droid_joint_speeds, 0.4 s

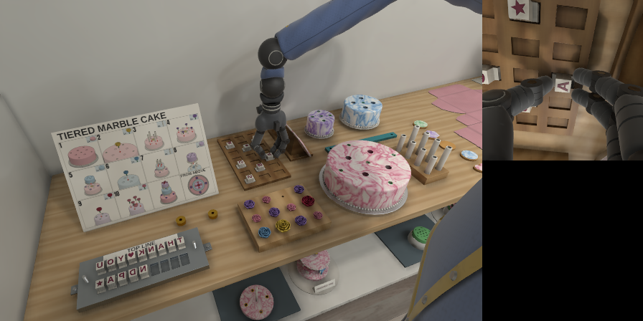R joints 94 61 -123 103 -60 -5 -108, 667 -483 890, 0 1 -100, -52 -85 -1, 25, tips 0 -24 177, 15 23 178, -15 24 178. Torso joints 855. Camera 244 271 1563, 46 -62 -64, -82 -57 -3

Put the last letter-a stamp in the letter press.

[0.00, 0.00, 0.00, 0.01, 0.00, 0.00, 0.01, 0.99, 0.000, 0.002, -0.002, 0.000, -0.009, 0.000, 0.000, 0.001, -0.002, 0.000]
